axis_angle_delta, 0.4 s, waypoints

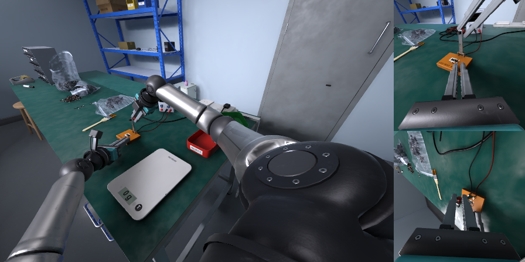R 608 -334 87, 69 11 -72, -72 4 -69, 13. L 582 -254 25, 52 -80 -28, -84 -54 -1, 5. Camera 62 -70 389, 50 -66 -57, -80 -61 0

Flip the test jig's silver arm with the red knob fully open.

right position: 0.0 -0.7 -0.6; rotation: 0.66 0.15 -0.73 5.5; gripper: 0.9
left position: -0.1 0.2 -1.5; rotation: 0.77 0.64 -0.06 2.1; gripper: 0.8
